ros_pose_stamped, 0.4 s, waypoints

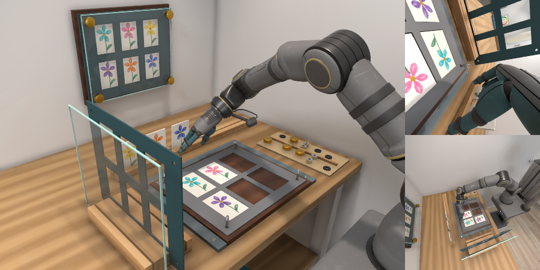R 592 53 76, 44 14 -89, -9 99 11, 54, tips 12 -6 104, 12 85 105, 5 36 62. Base. Camera 7 580 511, 64 -62 -45, -68 -73 2
pose: {position: {x: 0.5922, y: 0.0534, z: 0.0761}, orientation: {x: -0.033, y: 0.971, z: 0.062, w: 0.228}}
gripper: {position: 0.0538}
thumb: {thumb_x: 0.0123, thumb_y: -0.0057, thumb_z: 0.1042}
index: {index_x: 0.0123, index_y: 0.0849, index_z: 0.1051}
middle: {middle_x: 0.0053, middle_y: 0.0365, middle_z: 0.0621}
base: {forward: 0.0000, left: 0.0000, turn_left: 0.000}

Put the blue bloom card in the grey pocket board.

pose: {position: {x: 0.6368, y: 0.0186, z: 0.0875}, orientation: {x: -0.006, y: 0.874, z: 0.013, w: 0.485}}
gripper: {position: 0.0535}
index: {index_x: 0.0123, index_y: 0.0849, index_z: 0.1053}
middle: {middle_x: 0.0053, middle_y: 0.0363, middle_z: 0.0614}
